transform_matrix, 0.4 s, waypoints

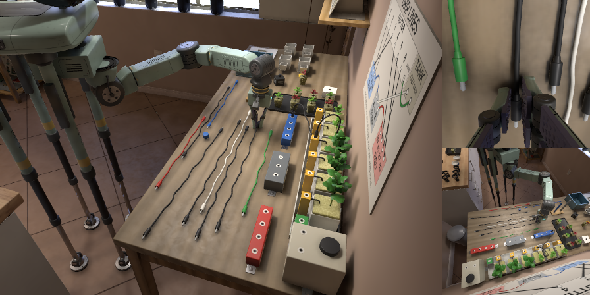R 814 -99 25, 1 3 -100, -93 36 0, 11. Base. Camera 610 -1104 724, 4 78 -63, 100 -6 -1
matrix: -0.359 -0.933 0.015 0.814 -0.933 0.359 0.032 -0.099 -0.035 -0.002 -0.999 0.025; gripper: 0.011
base: 0.000 0.000 0.000

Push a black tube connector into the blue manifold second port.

matrix: -0.009 -1.000 -0.001 0.826 -0.999 0.009 0.040 -0.080 -0.040 0.001 -0.999 0.061; gripper: 0.000
